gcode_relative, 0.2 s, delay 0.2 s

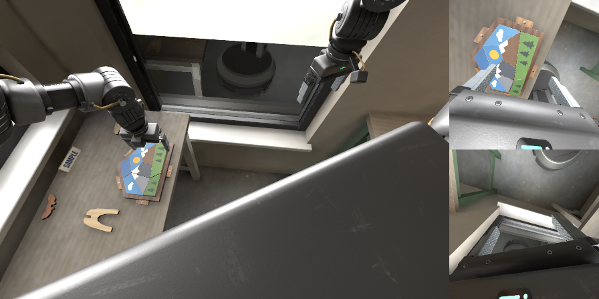R 391 -450 327, 0 0 -100, 0 100 0, 110. L 539 73 131, 0 -1 -100, -45 -89 1, 110. Base. Camera 109 -26 778, 43 -19 -88, -40 -92 0

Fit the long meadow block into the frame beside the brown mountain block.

M2
